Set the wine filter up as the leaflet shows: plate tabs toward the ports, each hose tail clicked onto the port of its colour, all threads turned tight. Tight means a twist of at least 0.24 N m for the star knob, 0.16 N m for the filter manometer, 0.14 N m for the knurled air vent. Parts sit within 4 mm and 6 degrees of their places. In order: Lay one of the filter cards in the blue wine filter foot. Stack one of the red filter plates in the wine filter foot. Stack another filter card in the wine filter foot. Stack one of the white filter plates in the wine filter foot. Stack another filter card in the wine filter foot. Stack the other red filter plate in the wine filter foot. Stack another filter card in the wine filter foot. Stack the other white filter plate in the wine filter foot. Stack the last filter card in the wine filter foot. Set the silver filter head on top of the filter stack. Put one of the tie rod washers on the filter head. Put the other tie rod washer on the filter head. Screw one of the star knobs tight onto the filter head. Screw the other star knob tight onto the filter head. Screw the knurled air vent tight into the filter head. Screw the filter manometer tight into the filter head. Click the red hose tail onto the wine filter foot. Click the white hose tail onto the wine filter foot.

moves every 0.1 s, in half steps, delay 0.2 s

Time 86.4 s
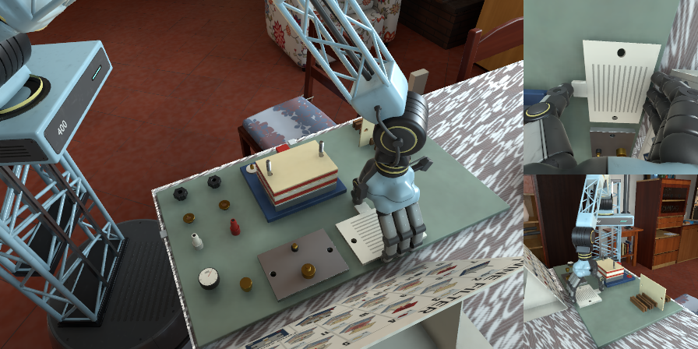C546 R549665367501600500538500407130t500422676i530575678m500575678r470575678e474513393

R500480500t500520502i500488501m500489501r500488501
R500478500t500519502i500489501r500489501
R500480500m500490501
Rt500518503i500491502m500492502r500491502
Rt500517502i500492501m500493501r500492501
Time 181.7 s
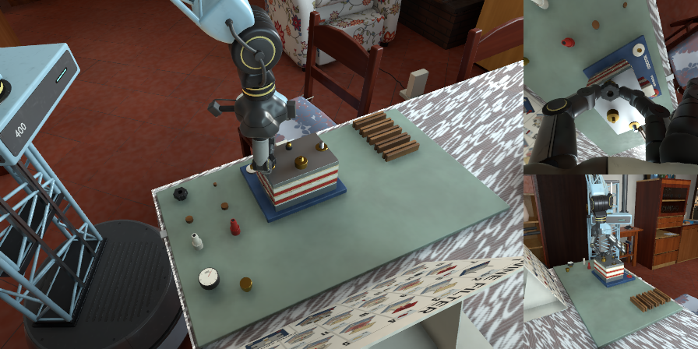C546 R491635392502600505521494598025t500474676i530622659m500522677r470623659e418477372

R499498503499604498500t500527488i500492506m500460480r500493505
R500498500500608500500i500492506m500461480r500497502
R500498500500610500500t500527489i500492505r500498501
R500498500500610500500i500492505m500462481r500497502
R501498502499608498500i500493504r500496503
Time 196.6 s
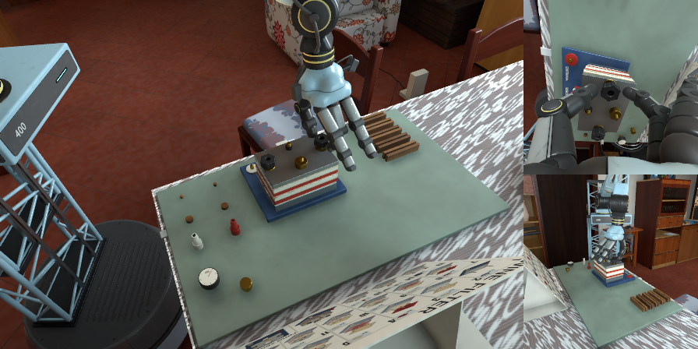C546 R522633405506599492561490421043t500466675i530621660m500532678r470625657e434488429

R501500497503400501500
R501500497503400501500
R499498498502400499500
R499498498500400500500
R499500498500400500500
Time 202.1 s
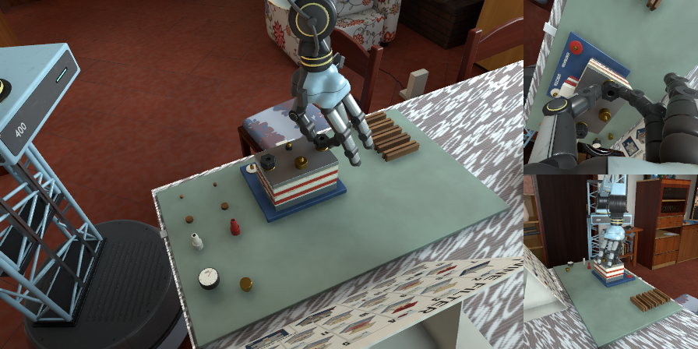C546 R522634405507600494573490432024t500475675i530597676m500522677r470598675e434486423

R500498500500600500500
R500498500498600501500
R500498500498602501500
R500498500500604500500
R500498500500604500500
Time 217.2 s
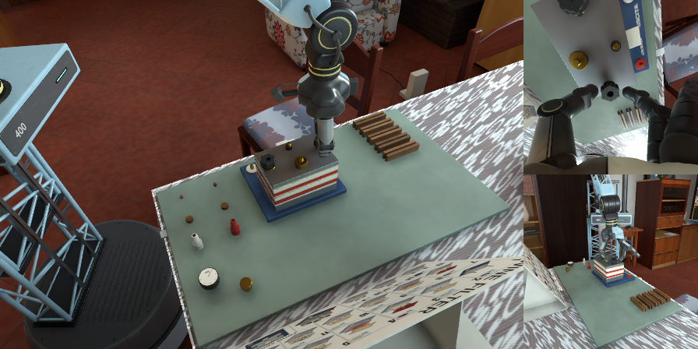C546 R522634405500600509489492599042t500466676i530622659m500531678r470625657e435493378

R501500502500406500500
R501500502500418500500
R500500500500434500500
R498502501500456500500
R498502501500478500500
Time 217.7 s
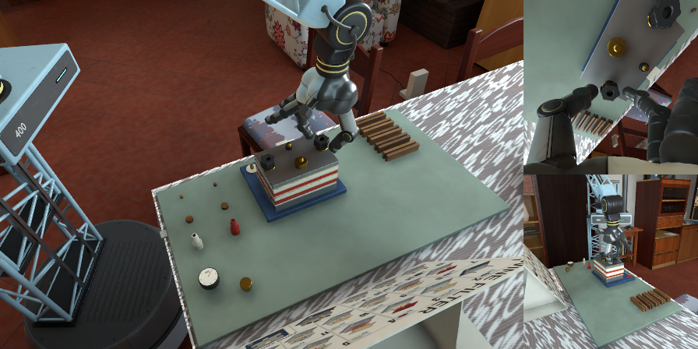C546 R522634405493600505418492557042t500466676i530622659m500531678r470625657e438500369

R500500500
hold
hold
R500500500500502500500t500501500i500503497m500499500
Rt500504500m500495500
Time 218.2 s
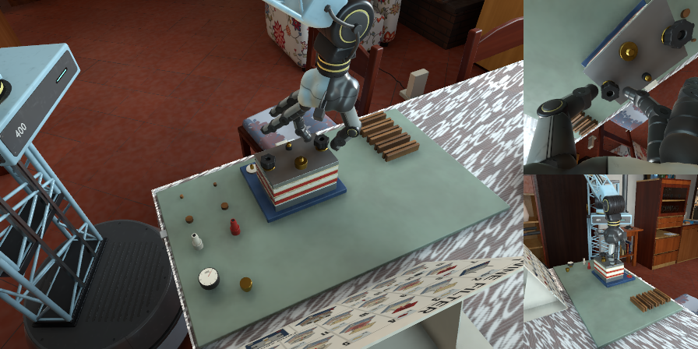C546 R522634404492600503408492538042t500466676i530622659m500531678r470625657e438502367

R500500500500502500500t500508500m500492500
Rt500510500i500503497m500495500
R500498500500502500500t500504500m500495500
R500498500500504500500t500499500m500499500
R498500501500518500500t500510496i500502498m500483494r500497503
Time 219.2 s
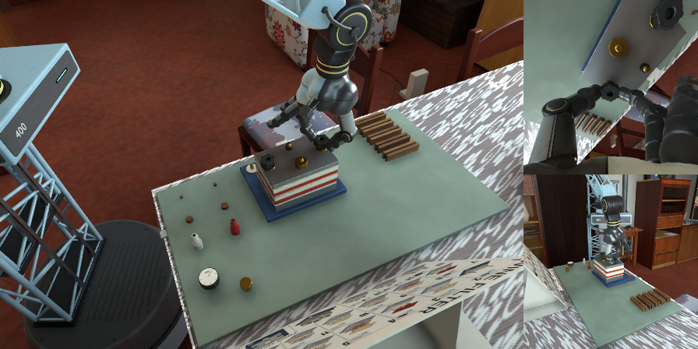C546 R522634405494600506425492566024t500474675i530614666m500522677r470619662e438500369

R498498501500604500500i500499500r500492505
R498498501500606500500m500460479r500492505
R498498501500604500500t500527488i500501499r500492505
R498498501500602500500t500527489m500461480r500492505
R498498501500602500500t500526489r500492504
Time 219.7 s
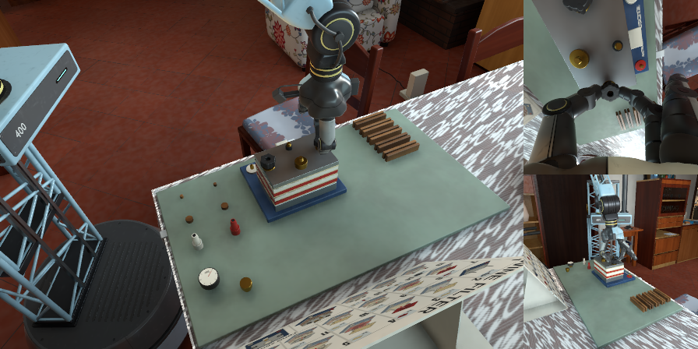C546 R522634405501600509504491600024t500474675i530604673m500521677r470607670e435493378

R498498501499602498500
R498496501499600498500
R498496501500600500500m500462480r500496501
R498498501500602500500
R500498500500602500500
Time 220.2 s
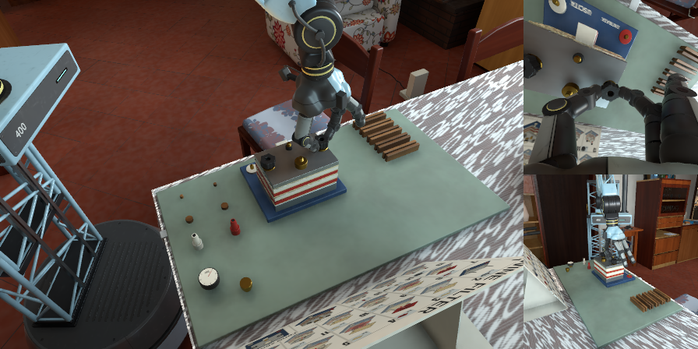C546 R522634405509599505580490559024t500474675i530603673m500521677r470598675e434486393

R499496503499600498500
R501496502500600500500
R501496502500600500500
R501498502498602501500
R501496502497602499500
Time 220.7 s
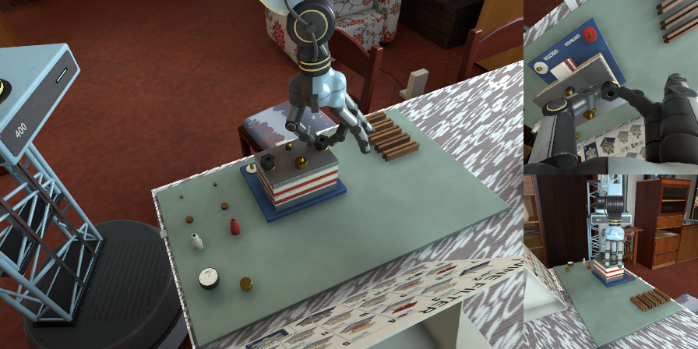C546 R522634405510600498596490474024t500474675i530603673m500521677r470594676e433485412

R501496502497602499500e503522583
R500496500499600498500
R500498500500600500500
R500498500500600500500
R500496500498602501500
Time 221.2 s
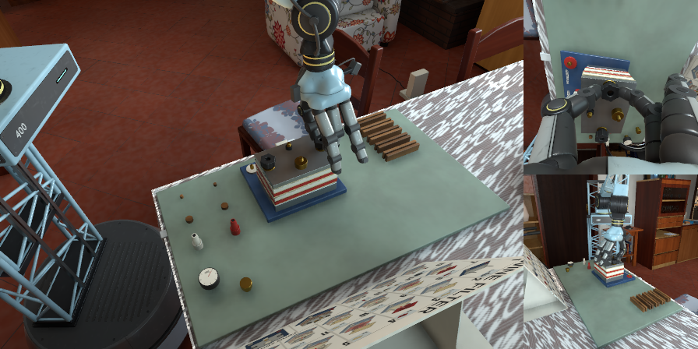C546 R522634405505600492539490408024t500474675i530603673m500522677r470594676e435489431

R501496502498602501500
R500498500500604500500
R500496500499604498500
R500498500500604500500
R500498500500606500500
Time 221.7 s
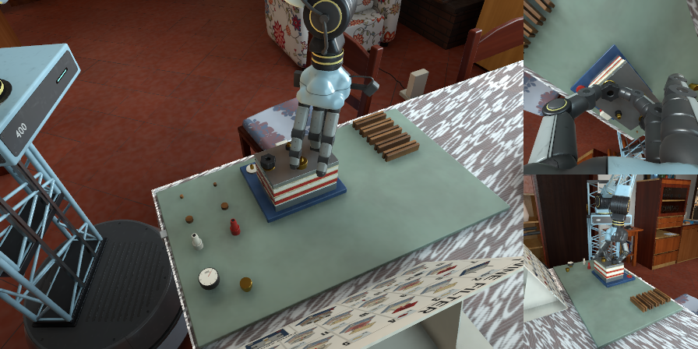C546 R522635405496600492452491413024t500474675i530603673m500522677r470594676e437498444

R500498500500606500500e512536532
R500498500500604500500
R500498500500600500500
R500498500500592500500
R498498501500578500500
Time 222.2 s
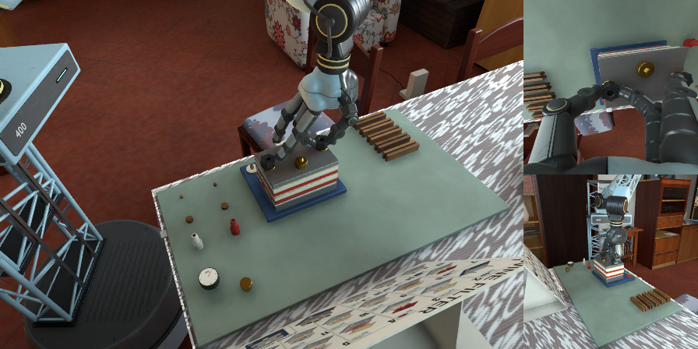C546 R522635405491600499401491486024t500475675i530603673m500522677r470594676e440507452

R498496501500562500500
R498496501500540500500
R498498501500518500500
hold
hold
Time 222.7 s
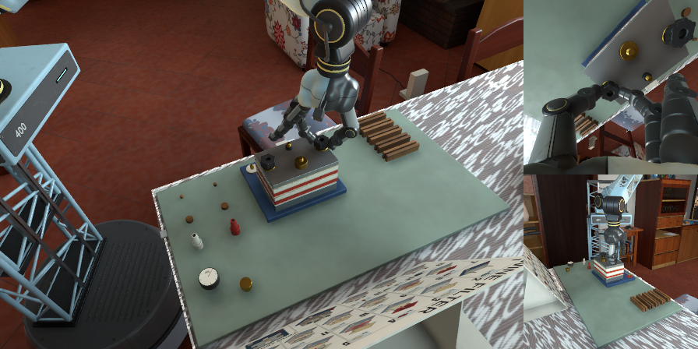C546 R522635405492600504409491541024t500474675i530603673m500521677r470594676e441510455

Rt500518493i500503498m500472488
Rt500505498i500501499m500491497
Rt500499500i500501500m500500501
R500498500500494500500m500501500
R500498500500478500500
R500500500501458502500t500500499m500500499
R498500501501434502500t500497500i500503499m500503499r500504498
R499500498500416500500t500493500i500510494m500508500r500513494e496486491
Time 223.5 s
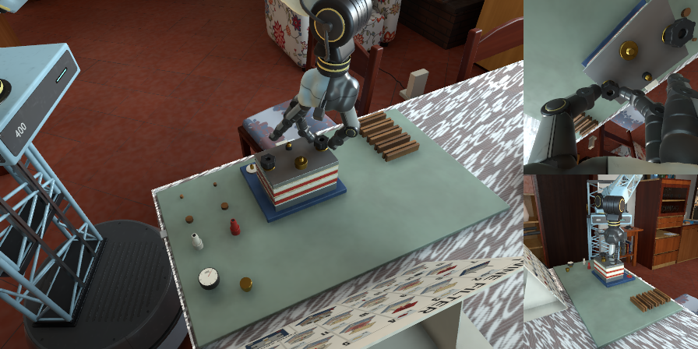C546 R522634405492600503407491536029t500472675i530603674m500524678r470594676e441510455

R498500501500404500500t500492500i500511492m500509500r500520489
R498498501500398500500t500493501i500515488
R500498500500396500500t500498501i500512491m500502501r500515490
R500498500500394500500t500501501r500511491
R499500503500394500500t500503500r500509493
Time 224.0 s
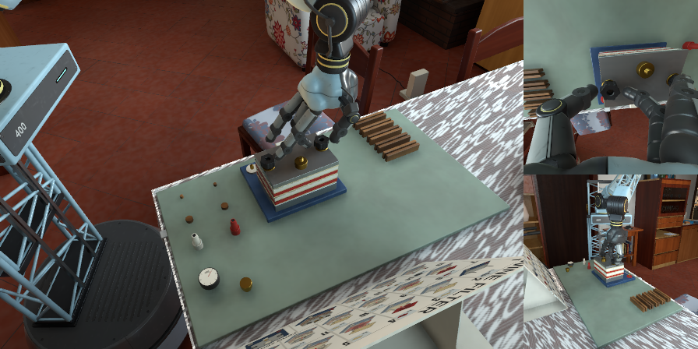C546 R522634405491600497407491465044t500465675i530611668m500532677r470611667e440506451

R498500501499396498500t500502500i500505496m500499500
R499498498499400498500i500505496r500503497
R500498500500400500500i500505496r500501499
R500500500500400500500
R497500499500400500500
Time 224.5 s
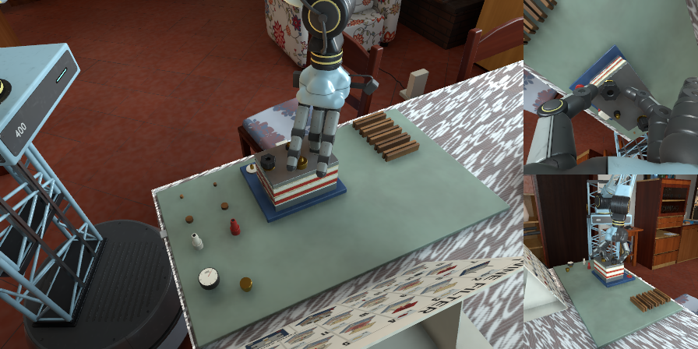C546 R522634405498600491472491404043t500466676i530622660m500532678r470624658e437497443

R497498499500400500500
R499498498500400500500
R500500500500400500500
R499500498500400500500
R499498498500400500500
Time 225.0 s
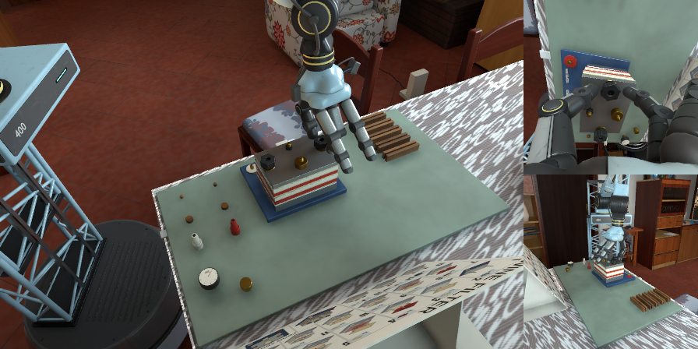C546 R522634405506599492557490419043t500466676i530625657m500532678r470625657e434489430

R499498498501400502500
R499500498501400502500
R499500498503398501500
R499500498503398501500
R499500498503400501500
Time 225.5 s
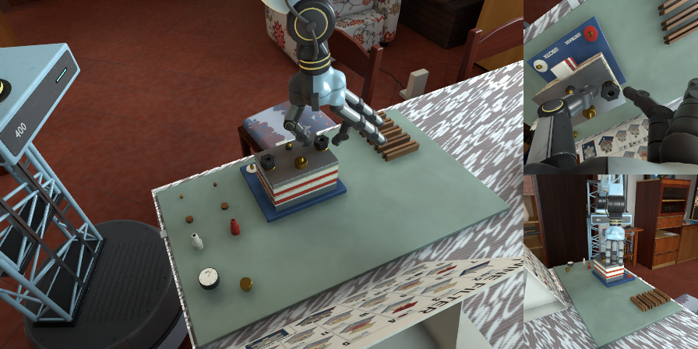C546 R522634405510599498599490494043t500466676i530625657m500532678r470625657e433485412

R502500499500400500500
R501500497500400500500
R499500498501398502500
R499502498501398502500
R502500499503402501500
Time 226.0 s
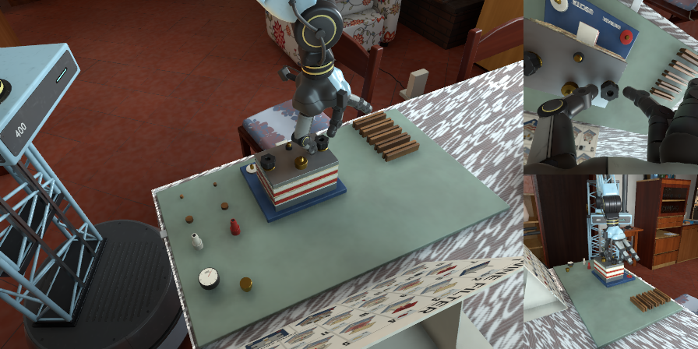C546 R522634405508600506567491574043t500466676i530625657m500532678r470625657e434486392

R502500499503412501500
R500500500500428500500
R500502500500450500500
R499500503500476500500
hold
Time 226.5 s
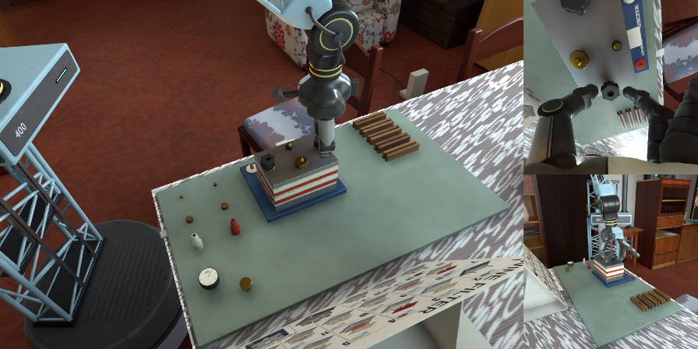C546 R522634404500600509492491599043t500466676i530625657m500532678r470625657e435493378

hold
R500500500
Rt500501500m500499500
Rt500505500m500495500
Rt500508500m500492500
Rt500505500m500495500
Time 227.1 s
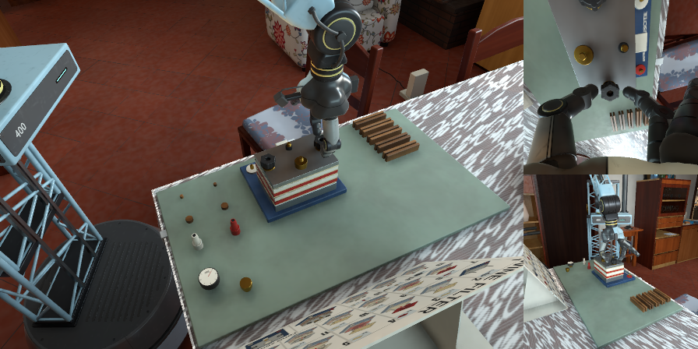C546 R522634405499600509482491598043t500466676i530625657m500532678r470625657e436494376

R500500500500502500500t500505500m500495500
Rt500501499m500498499
R500500500500502500500t500510497i500497503m500485495r500497503
R500500500500514500500t500520492i500493506m500470487r500493506
R500500500500532500500t500530487i500493506m500458478r500493506
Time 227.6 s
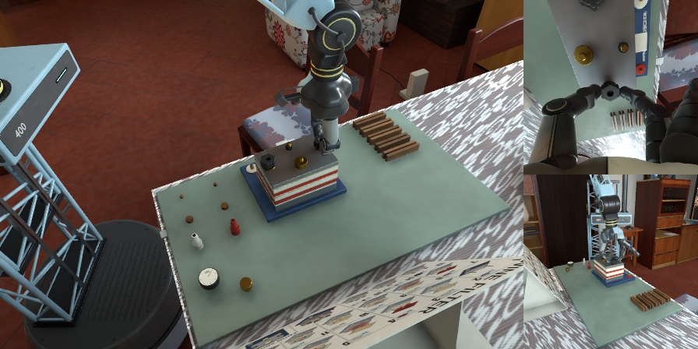C546 R522634405499600509483491598029t500472676i530625657m500525678r470625657e436494377

R498498501500556500500i500492506r500492506
R498498501500576500500i500492506m500459478r500492506
R498498501500590500500t500527488i500492506m500460479r500492506
R498498501500600500500t500526489i500492505m500461480r500492505
R498498501500604500500i500492505r500492505e493474572
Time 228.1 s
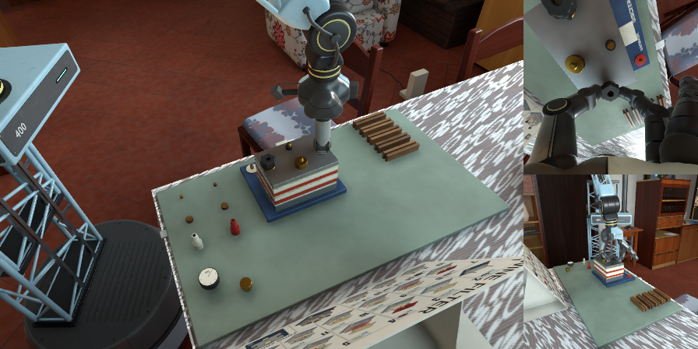C546 R522634404503600509518491598024t500475675i530615665m500522677r470615665e435491382

R499496503500602500500i500492505r500492505
R499496503499602498500i500492505m500462481r500492505
R499498503499602498500r500492504
R501496502499602498500
R501496502500600500500t500525490
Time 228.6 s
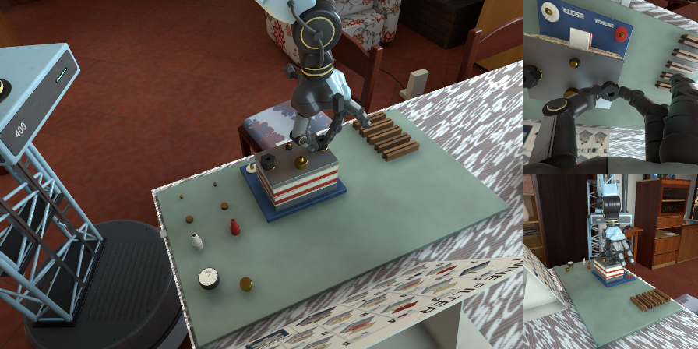C546 R522635405509600504588490547024t500475675i530603673m500522677r470603672e434485399

R501498502500600500500r500496501
R501498502500602500500
R501496502497602499500
R501498502497602499500
R501498502500602500500
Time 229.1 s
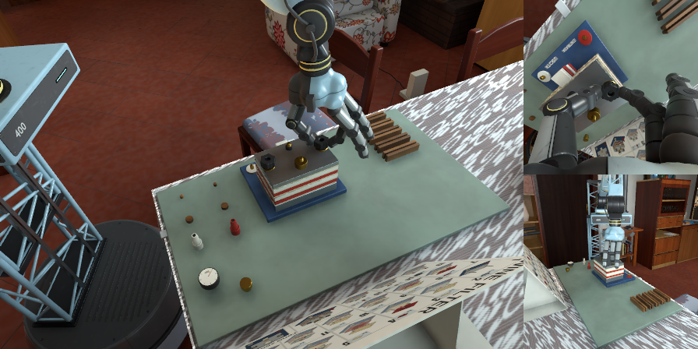C546 R522635405509600497591490461024t500475675i530600675m500522677r470595676e434486418

R500496500500602500500
R502498499500600500500
R500498500497600499500m500463482
R500498500498602501500
R500498500498602501500
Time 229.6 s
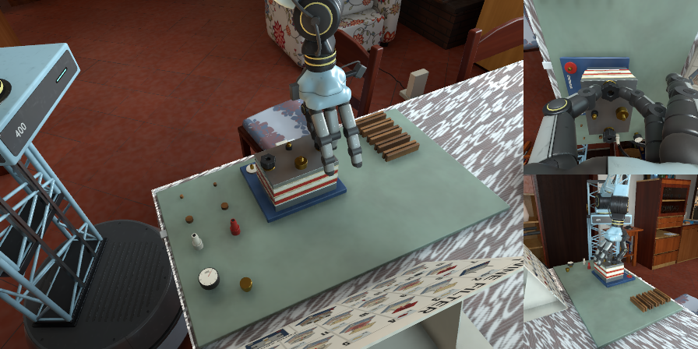C546 R522635405503600491526491404024t500475675i530600675m500522677r470594676e436492435

R500498500500602500500t500524490m500464482
R500498500499602498500
R500498500500598500500
R500498500500586500500t500523491m500465483
R500498500500574500500
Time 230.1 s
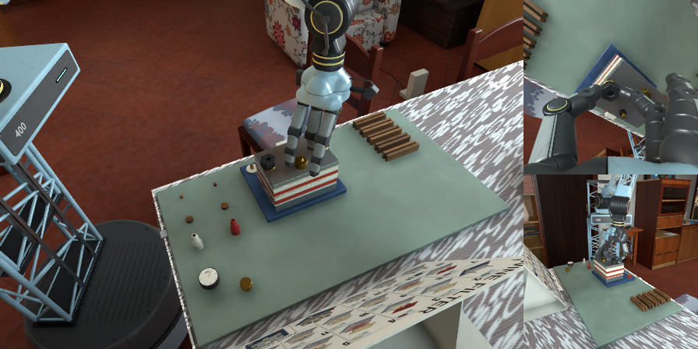C546 R522635405495600493441491420024t500475675i530600675m500522677r470594676e438500447

R499498498500564500500e505522520
R500498500500560500500
R498498501500560500500
R498498501500562500500
R498498501500562500500
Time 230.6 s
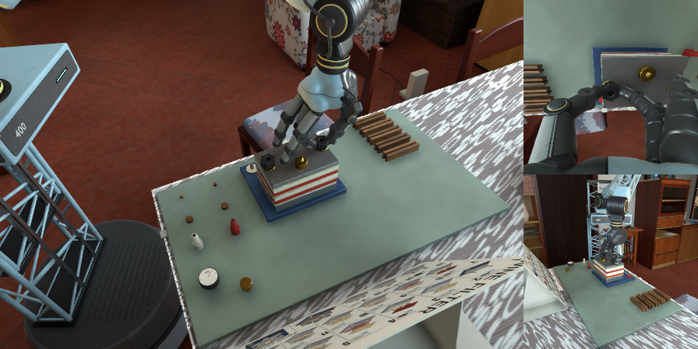C546 R522635405492600498405491472024t500475675i530600675m500522677r470594676e440506452

R498498501500558500500
R498498501500554500500m500466483
R498498501500542500500t500522491m500466484
hold
hold
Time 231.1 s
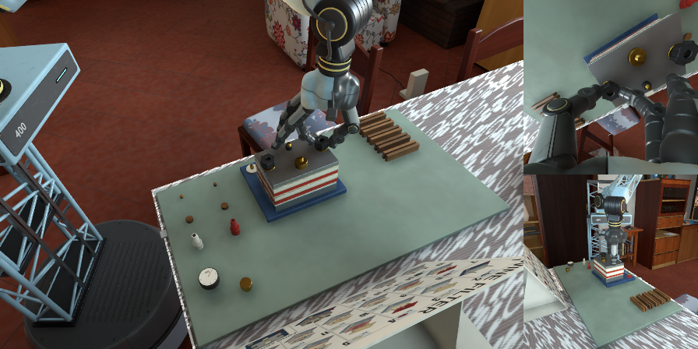C546 R522635405491600502403491521024t500475675i530599675m500522677r470594676e441510454

hold
Rt500511496m500482493
Rt500499500m500499500
Rm500501500
R500494500
R499474498t500500499
R499444498500496500500i500502499m500501500r500502499
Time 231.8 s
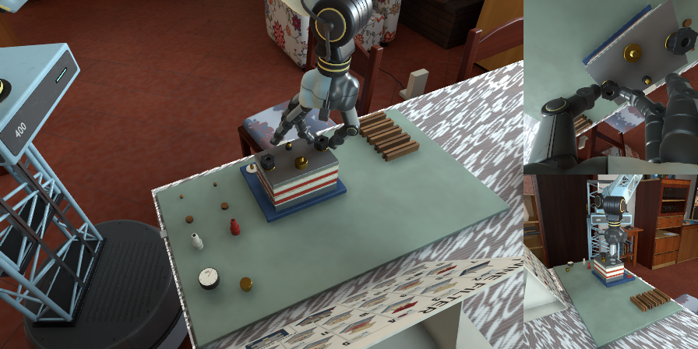C546 R522635405491600503405491529029t500472676i530599675m500524678r470594676e441510455

R498410501504472498500t500496500i500503498m500505500r500504498
R500388500505444497500t500494500i500513492m500507500r500514493e462430481
R499378498506420495500t500495501i500518488r500522488e454422471
R499378498506406495500i500518487r500520488
R495392494506402495500i500512491r500514490
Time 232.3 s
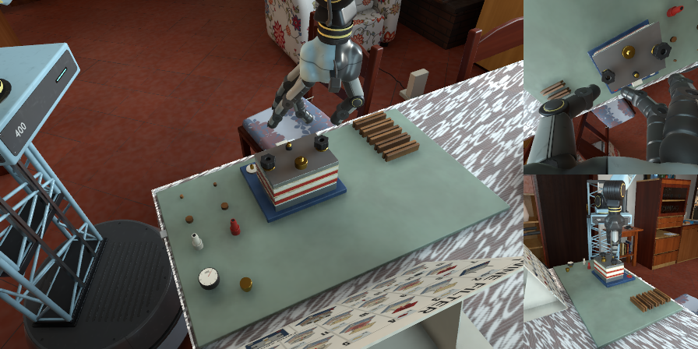C546 R522616405493600503400492504037t500468675i530606671m500529678r470603672e436500452

R491408482504402496500i500508493m500501500r500509492
R480442470504406496500i500505496
R472468458504410496500i500502498r500504496
R464498446504416496500i500504496
R460518437503420496500i500503497r500502499
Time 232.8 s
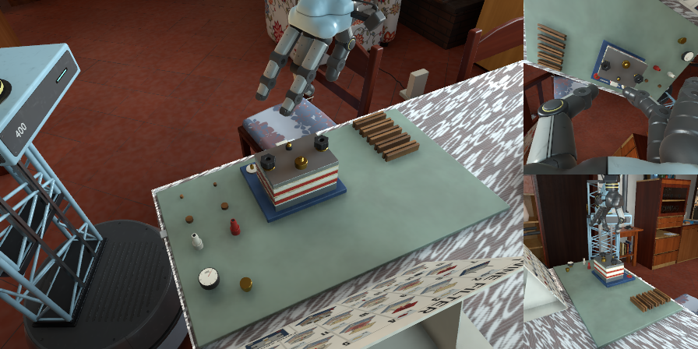C546 R519593400496600502431499428042t500467676i530622660m500531678r470623658e424482441

R456534433502422495500i500503497r500501500
R453542427502422495500i500504496
R449542425502420495500r500499501
R450542426500422496500
R452542430500424496500
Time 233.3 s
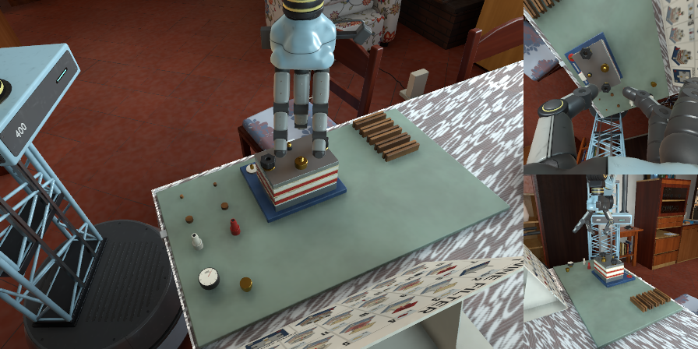C546 R508600384499600502496502400042t500467676i530622659m500531678r470625657e419473426

R452544430500424496500e494490443
R453542427498424496500
R453542427498424496500
R454542429498424496500
R451544428497422495500
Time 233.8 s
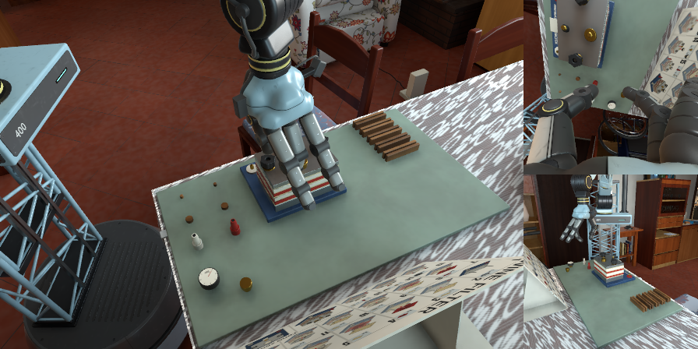C546 R496611366501600502560500420042t500467676i530622659m500531678r470625657e417470410

R450546426497422495500
R450548426497422495500
R452552426498422496500
R455566431498426496500
R459588440498434496500
